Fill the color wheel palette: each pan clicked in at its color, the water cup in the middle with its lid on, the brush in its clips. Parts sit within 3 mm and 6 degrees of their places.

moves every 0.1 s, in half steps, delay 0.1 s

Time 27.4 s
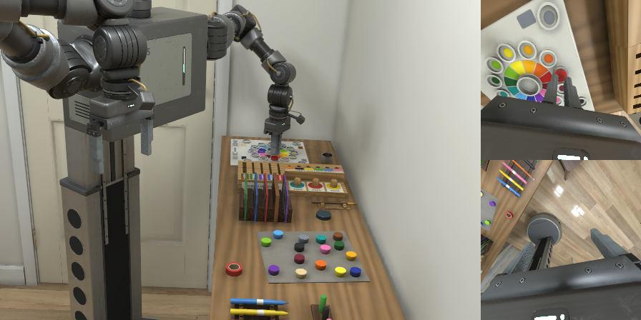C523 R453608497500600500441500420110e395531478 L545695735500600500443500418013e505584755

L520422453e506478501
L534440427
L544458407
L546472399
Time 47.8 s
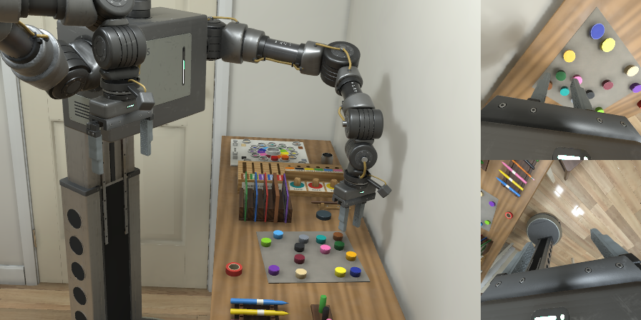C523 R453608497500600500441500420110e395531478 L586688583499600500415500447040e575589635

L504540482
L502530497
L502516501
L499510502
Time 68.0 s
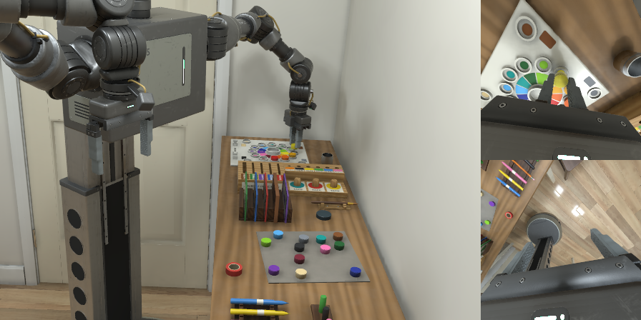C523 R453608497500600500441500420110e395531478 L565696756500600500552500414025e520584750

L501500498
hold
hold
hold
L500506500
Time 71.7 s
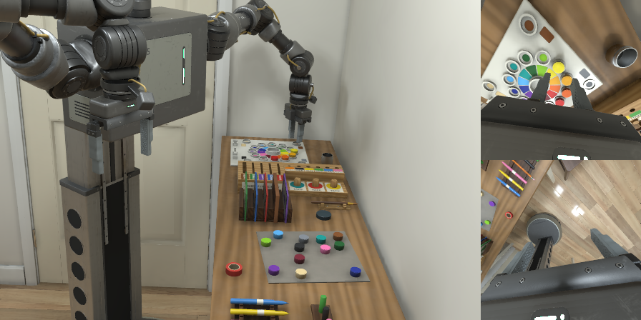C523 R453608497500600500441500420110e395531478 L564686749500600500552500414040e517574752

L484458396e485494505
L488470391e506500499
L489478392e524508491
L496488389
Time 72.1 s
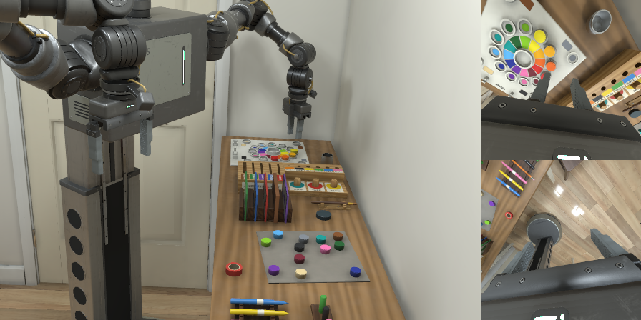C523 R453608497500600500441500420110e395531478 L561678731500600501552500414040e515573752

L503494389
L511498387
L519500389
L525502391
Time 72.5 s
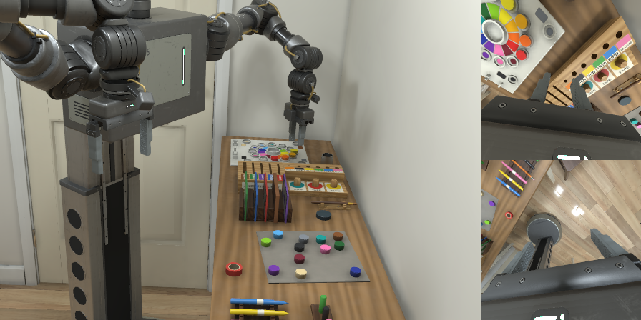C523 R453608497500600500441500420110e395531478 L561676708500600501552500414040e527577748

L530500391
L530500391
L526500394500502500500
L519500389
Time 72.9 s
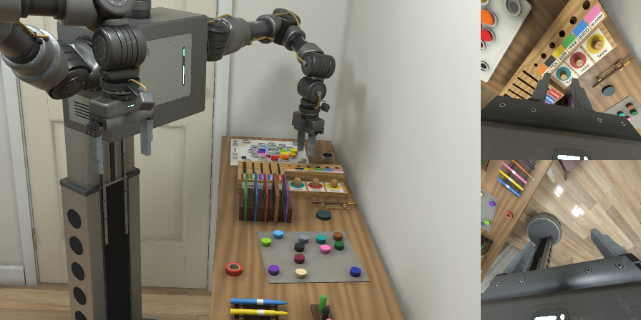C523 R453608497500600500441500420110e395531478 L566676685500600500552500414040e545583736

L512500390e579522415
L502500386e576514408
L496500389e571504401
L490500388e567490396
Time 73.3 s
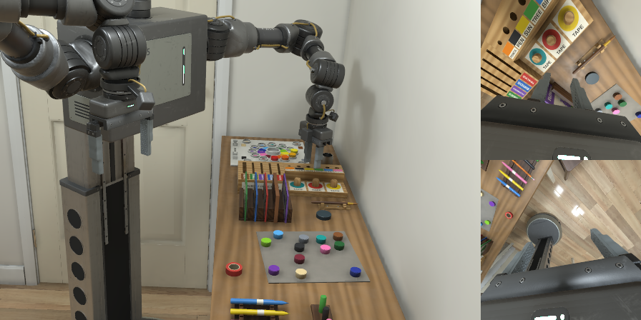C523 R453608497500600500441500420110e395531478 L569676662500600500551500414040e562588718

L486498390e562476385
L477498389e555470377
L469500394e543482381
Re500498500 L460500397e533484379
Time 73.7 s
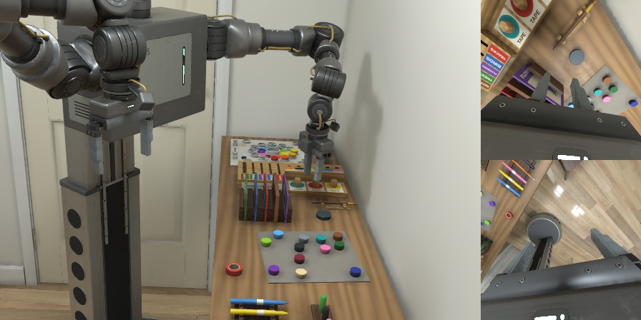C523 R453608497500600500441500420110e395531478 L565676639500600501551500414040e575584693

L452500402e525484377
L447498403e515486373
L442498403
L438500407
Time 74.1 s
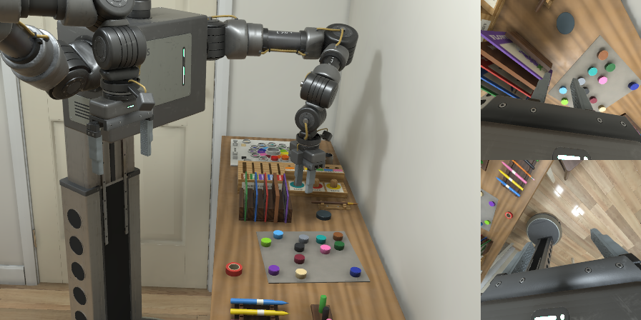C523 R453608497500600500441500420110e395531478 L556676618500600501551500414040e580581666

L430502412
Re500500500 L426504419e480490377
L423514426e472494379
L439542443e473526408
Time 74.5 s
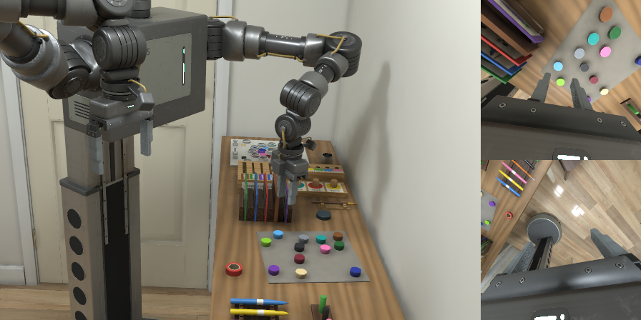C523 R453608497500600500441500420110e395531478 L541676599500600501551501414040e577582640

L456568461e478558441
L478576482e485564472
L493568496497502501500e493564500
L501548503e495550508
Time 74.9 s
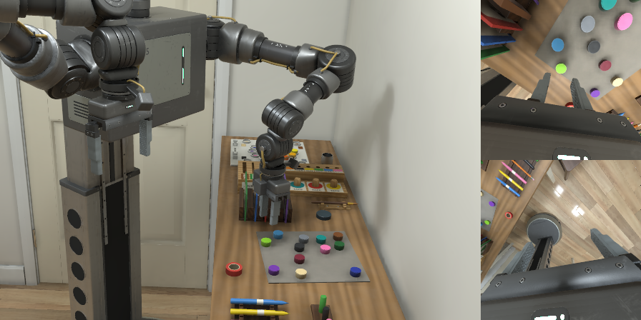C523 R453608496500600500441500420110e395531478 L531688590500600501551501414040e571590625

L502528501e497530508
L500514500
L498508499
hold
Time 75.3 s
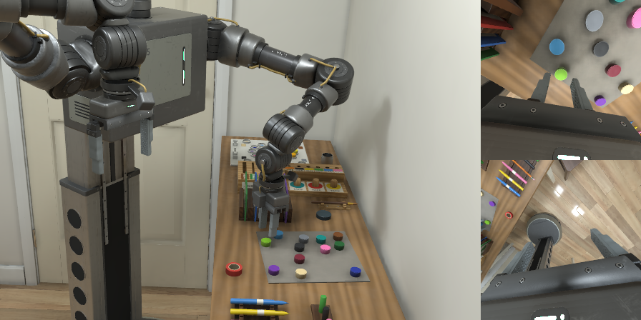C523 R453608497500600500441500420110e395531478 L531696590500600500550500414040e571598627

hold
hold
L500512500
L500524500
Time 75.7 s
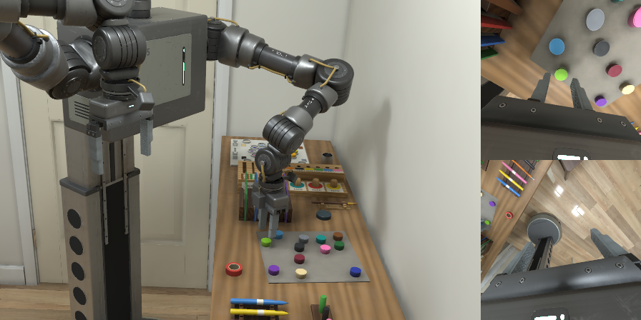C523 R453608497500600500441500420110e395531478 L531696590500600500550500414040e571598627

L500532500
L502530501
L500522500
L500512500
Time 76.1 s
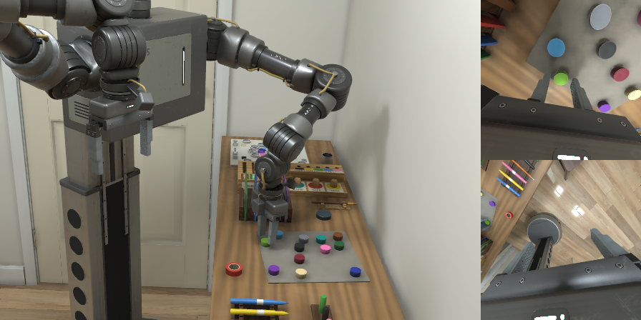C523 R453608497500600500441500420110e395531478 L531702590500600500550500413040e570603627

hold
hold
hold
L500500500500500500460
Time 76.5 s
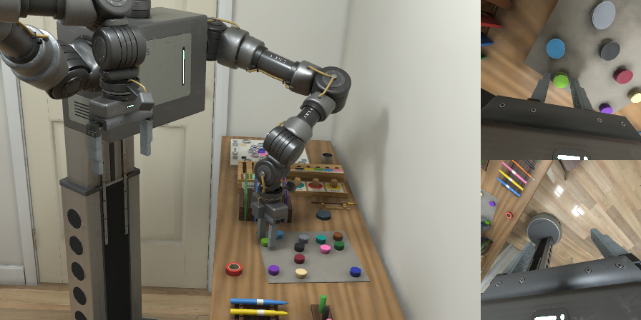C523 R453608497500600500441500420110e395531478 L531703590500600500550500413040e570604627

hold
hold
hold
hold
hold
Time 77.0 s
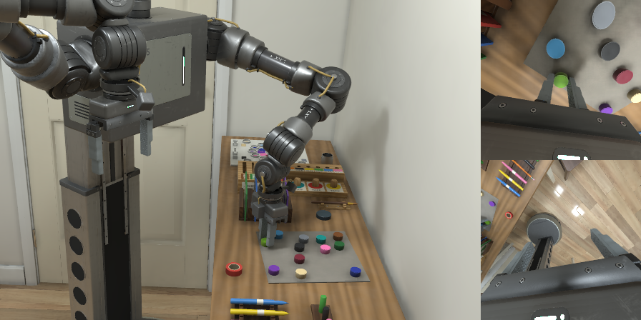C523 R453608497500600500441500420110e395531478 L531703590500600500550500413026e570604627

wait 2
L502486501
L502468501
L500438500500498500500
L500414500500496500500
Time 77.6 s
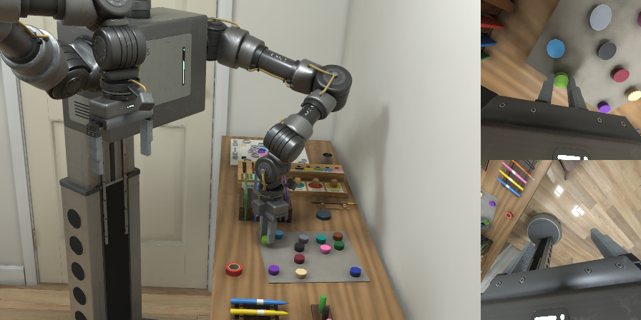C523 R453608497500600500441500420110e395531478 L531700590500600500550500413025e570602627

L507398507502494501500e512418503
L519396519503492499500e518410521
L543420541502492501500e523426557
L564450561500492500500
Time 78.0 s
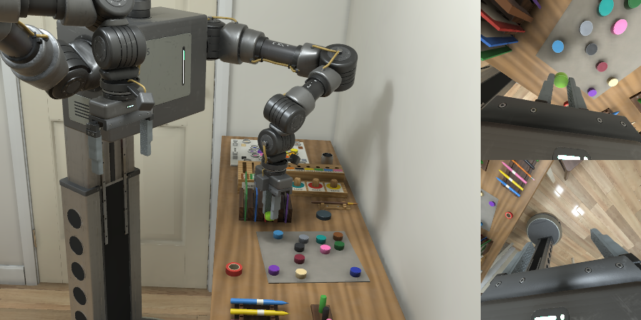C523 R453608497500600500441500420110e395531478 L533681592500600500554500416025e573586629

L575478577500492500500
L577492585500492500500
L569500590500492500500
L564500594500490500500
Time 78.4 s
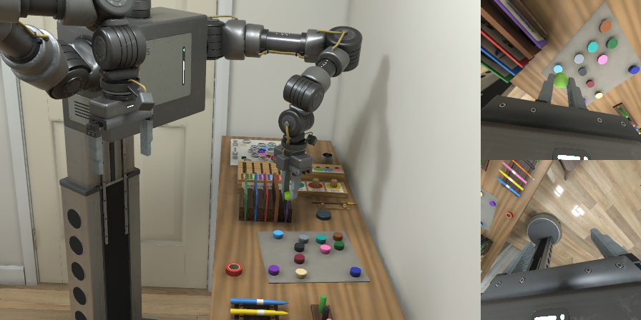C523 R453608497500600500441500420110e395531478 L548674606500600500558500419025e579580651

L556500596501492498500
L553500601501492498500e485492618
L546500604500492500500
L541500605500492500500
